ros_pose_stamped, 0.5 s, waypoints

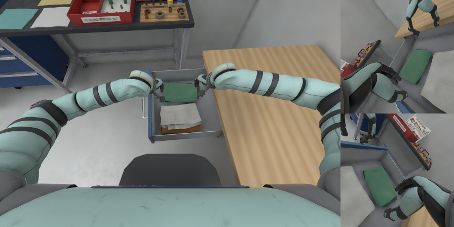R 496 -145 840, -4 -2 -100, 94 33 -5, 50, tips 12 8 105, 18 71 105, 4 71 105. L 474 54 841, -1 -1 -100, -94 33 0, 27, tips 13 -20 104, 18 -59 105, 4 -59 105. Base. Head 0 57. Camera 126 -1 1347, 43 0 -90, 0 -100 0
right_pose: {position: {x: 0.4964, y: -0.1453, z: 0.8400}, orientation: {x: -0.578, y: -0.816, z: 0.019, w: 0.013}}
right_gripper: {position: 0.0499}
right_thumb: {thumb_x: 0.0125, thumb_y: 0.0083, thumb_z: 0.1046}
right_index: {index_x: 0.0175, index_y: 0.0708, index_z: 0.1053}
right_middle: {middle_x: 0.0036, middle_y: 0.0709, middle_z: 0.1055}
left_pose: {position: {x: 0.4744, y: 0.0539, z: 0.8410}, orientation: {x: 0.577, y: -0.817, z: 0.001, w: 0.006}}
left_gripper: {position: 0.0267}
left_thumb: {thumb_x: 0.0126, thumb_y: -0.0201, thumb_z: 0.1045}
left_index: {index_x: 0.0176, index_y: -0.0595, index_z: 0.1053}
left_middle: {middle_x: 0.0037, middle_y: -0.0594, middle_z: 0.1050}
base: {forward: 0.0000, left: 0.0000, turn_left: 0.000}
head: {pan: 0.000, tilt: 0.998}

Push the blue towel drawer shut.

right_pose: {position: {x: 0.4895, y: -0.1568, z: 0.8693}, orientation: {x: -0.578, y: -0.816, z: 0.001, w: 0.000}}
right_gripper: {position: 0.0806}
right_thumb: {thumb_x: 0.0125, thumb_y: -0.0103, thumb_z: 0.1037}
right_index: {index_x: 0.0176, index_y: 0.0891, index_z: 0.1042}
right_middle: {middle_x: 0.0036, middle_y: 0.0895, middle_z: 0.1055}
left_pose: {position: {x: 0.4413, y: 0.1030, z: 0.8535}, orientation: {x: 0.455, y: -0.886, z: 0.085, w: -0.038}}
left_gripper: {position: 0.0120}
left_thumb: {thumb_x: 0.0127, thumb_y: -0.0271, thumb_z: 0.1045}
left_index: {index_x: 0.0176, index_y: -0.0503, index_z: 0.1054}
left_middle: {middle_x: 0.0037, middle_y: -0.0513, middle_z: 0.1050}
base: {forward: 0.0001, left: 0.0000, turn_left: 0.000}
